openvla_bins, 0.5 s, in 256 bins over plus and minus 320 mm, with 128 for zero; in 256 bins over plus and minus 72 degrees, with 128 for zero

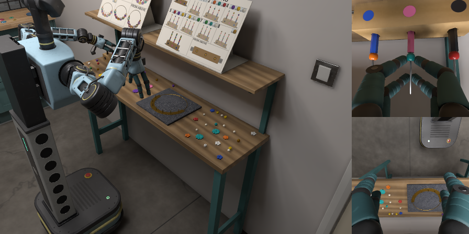R -169 -124 1259, -1 81 58, -67 -44 60, 112, tips 19 -66 131, 19 66 131, -19 66 131, -19 -66 131. L -420 -462 1992, 69 17 70, -56 -48 67, 10, tips 18 13 131, 19 -12 131, -19 -7 130, -19 8 130. Base. Camera 1706, 1 -81 -58

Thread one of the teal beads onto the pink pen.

128 128 128 128 128 128 255 128 128 128 128 128 128 128 128 128 128 128 128 128 128 128 128 128 128 58 128 131 128 128 124 129 128 123 129 128 132 129 128 128 128
